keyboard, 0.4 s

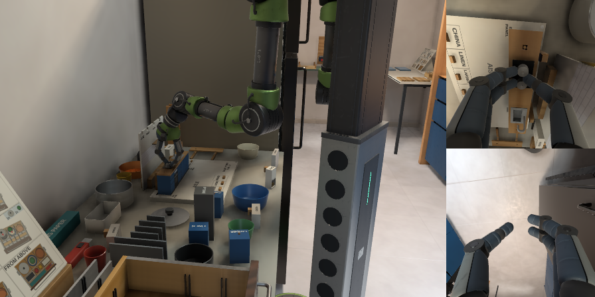R 578 490 1837, 0 100 0, -98 0 18, 23, tips 0 -21 146, 12 20 147, -12 20 147. L -202 519 1380, 1 100 -5, -98 1 19, 7, tips 0 13 145, 12 -12 146, -12 -12 146. Base. Camera 640, 0 32 95, 100 0 0

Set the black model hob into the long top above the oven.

L> z3 thumb 0 6 2 index 0 -7 1 middle 0 -6 1
